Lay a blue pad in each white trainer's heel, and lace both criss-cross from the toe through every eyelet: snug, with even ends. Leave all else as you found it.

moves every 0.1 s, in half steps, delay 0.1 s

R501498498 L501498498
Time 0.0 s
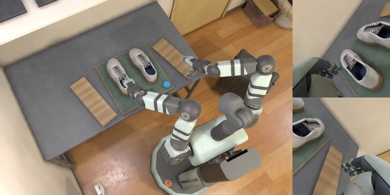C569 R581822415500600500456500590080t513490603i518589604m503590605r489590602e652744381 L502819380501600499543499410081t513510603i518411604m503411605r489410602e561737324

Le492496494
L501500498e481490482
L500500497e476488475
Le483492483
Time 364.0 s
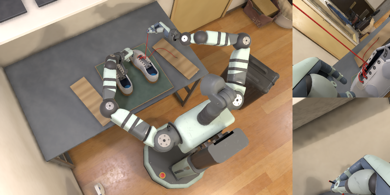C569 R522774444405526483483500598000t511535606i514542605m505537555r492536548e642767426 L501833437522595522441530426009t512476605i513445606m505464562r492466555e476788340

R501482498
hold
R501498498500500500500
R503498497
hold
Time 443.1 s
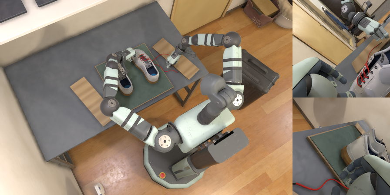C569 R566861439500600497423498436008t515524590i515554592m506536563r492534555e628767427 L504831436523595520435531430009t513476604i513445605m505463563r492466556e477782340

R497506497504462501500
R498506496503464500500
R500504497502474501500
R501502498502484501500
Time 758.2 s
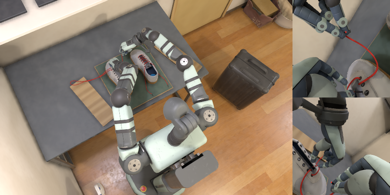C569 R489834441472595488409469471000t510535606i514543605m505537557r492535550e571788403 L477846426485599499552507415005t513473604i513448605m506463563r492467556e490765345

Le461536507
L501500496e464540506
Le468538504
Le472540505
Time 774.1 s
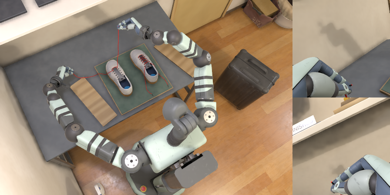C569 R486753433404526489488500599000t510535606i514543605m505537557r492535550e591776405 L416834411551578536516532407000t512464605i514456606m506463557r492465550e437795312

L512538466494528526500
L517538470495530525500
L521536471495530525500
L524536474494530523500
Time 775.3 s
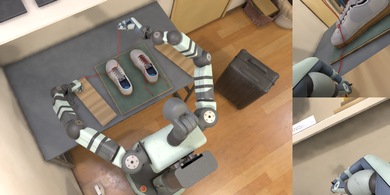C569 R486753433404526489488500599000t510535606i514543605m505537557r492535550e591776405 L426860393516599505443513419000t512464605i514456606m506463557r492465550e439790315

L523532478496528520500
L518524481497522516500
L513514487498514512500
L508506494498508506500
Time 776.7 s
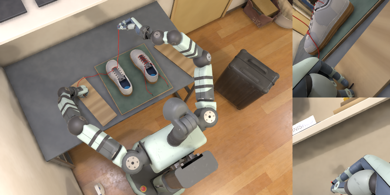C569 R486753433404526489488500599000t510535606i514543605m505537557r492535550e591776405 L430868388500600499425499434005t513474605i513449605m506463562r492467555e441786319

L503498500t500501500
L503496500i500500501
L503482500i500503501e497498495
L503464500501498498500i500504501
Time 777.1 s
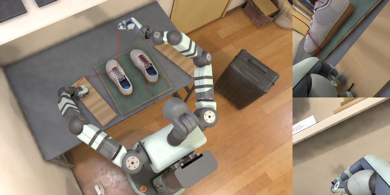C569 R486753433404526489488500599000t510535606i514543605m505537557r492535550e591776405 L430867388500600499425499434011t513476604i513442605m506463562r492466556e442786319

L507436504504494493500
L512420507503488484500
L520420514503482477500
L524438515503480471500
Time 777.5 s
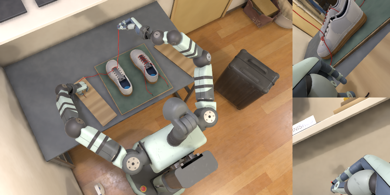C569 R486753433404526489488500599000t510535606i514543605m505537557r492535550e591776405 L432854389507600501430506429009t513476604i513445605m506463562r492466556e440780314

L524450518504478467500
L523456516504476467500
L523458516506476468500
L526458516506476468500
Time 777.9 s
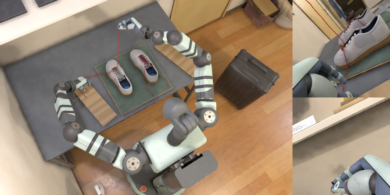C569 R486753433404526489488500599000t510535606i514543605m505537557r492535550e591776405 L438844393529595507445522419009t513476604i513445605m506463562r492466556e438781310

L527460517506476468500
L526458516504476467500
L526460516504478467500
L526460516506478468500
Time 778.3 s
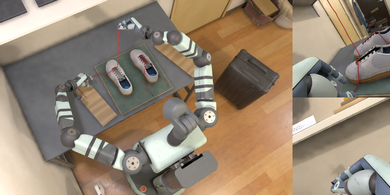C569 R486753433404526489488500599000t510535606i514543605m505537557r492535550e591776405 L443835397548586515466535413009t513476604i513445605m506463562r492466556e435784304

L526458516506476468500
L528458516506476468500
L528458516506476468500
L528456516506476468500
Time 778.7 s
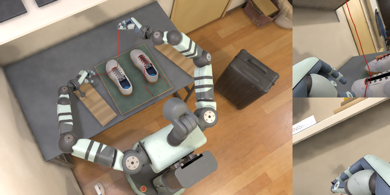C569 R486753433404526489488500599000t510535606i514543605m505537557r492535550e591776405 L449826401563573527489543410009t513476604i513445605m506463562r492466556e433787299

L527454517504476467500
L527452517504476467500
L527454514506478468500
L528452516506478468500
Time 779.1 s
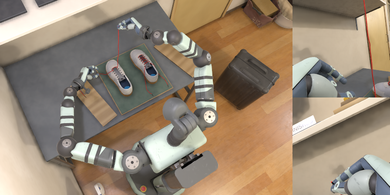C569 R486753433404526489488500599000t510535606i514543605m505537557r492535550e591776405 L454817405573556540515544412009t513476604i513445605m506463562r492466556e431789294

L530448517506476468500
L530446517506476468500e498512499
L530444517504476470500
L532440518506476468500
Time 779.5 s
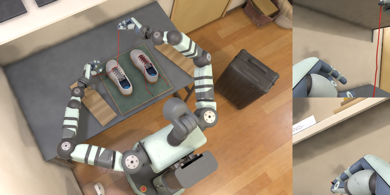C569 R486753433404526489488500599000t510535606i514543605m505537557r492535550e591776405 L459807409576539552536542417009t513476604i513445605m506463562r492466556e431791292

L532438518506478468500
L533438517506476468500
L532438518504476470500
L532436518504476470500
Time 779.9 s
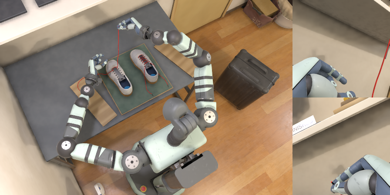C569 R486753433404526489488500599000t510535606i514543605m505537557r492535550e591776405 L466792413572518567561531427009t513476604i513445605m506463562r492466556e431790294

L532436518506476468500
L533436517506476468500
L533436517506478468500
L533434520506476468500e520478551
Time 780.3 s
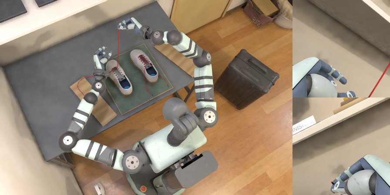C569 R486753433404526489488500599000t510535606i514543605m505537557r492535550e591776405 L472779418562500579577517439009t513476604i513445605m506463562r492466556e433786300

L533438522504476470500e525478557
L534444525503480474500
L527462527503488484500
L521480528
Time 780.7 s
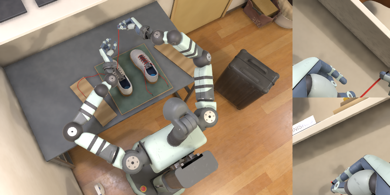C569 R486753433404526489488500599000t510535606i514543605m505537557r492535550e591776405 L479766423549487586587501451009t513476604i513445605m506463562r492466556e438781310

L510492516501498498500
hold
hold
hold
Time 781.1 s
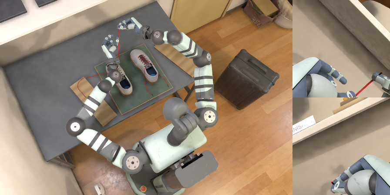C569 R486753433404526489488500599000t510535606i514543605m505537557r492535550e591776405 L480765427547486587588500453009t513476604i513445605m506463562r492466556e441780315

L509498502
L515498510
L523496519
L526494524
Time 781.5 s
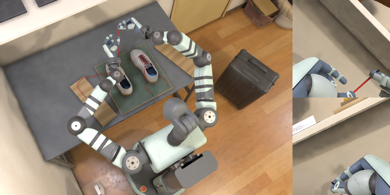C569 R486753433404526489488500599000t510535606i514543605m505537557r492535550e591776405 L482765428547486587588500453009t513476604i513445605m506463562r492466556e442780317

L523494522
L516494516
L506496508
hold
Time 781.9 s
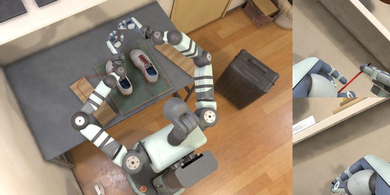C569 R486753433404526489488500599000t510535606i514543605m505537557r492535550e591776405 L486764433547486587588500453009t513476604i513445605m506463562r492466556e445779322

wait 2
Lt500497500i500502500
Lt500496500i500504500
Lt500496500
Lt500496500i501504500
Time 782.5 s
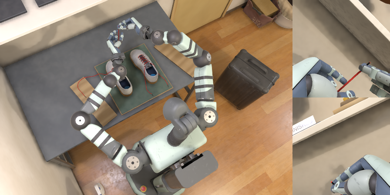C569 R486753433404526489488500599000t510535606i514543605m505537557r492535550e591776405 L486764433547486587588500453006t513474604i513447605m506463562r492466556e446779322

Lt500496500i501504500
Lt500496500i501504500
Lt500496500i500504500
Lt500496500i500504500
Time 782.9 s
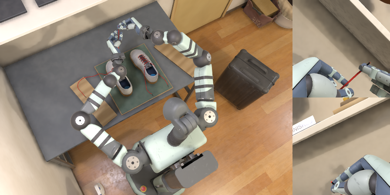C569 R486753433404526489488500599000t510535606i514543605m505537557r492535550e591776405 L486764433547486587588500453000t513469604i514452605m506463562r492466556e446779322

Lt500495500i500504500
Lt500498500
Lt500495498i501505498m500500499r500500499
Lt500493498i501507498m500500497r500500497
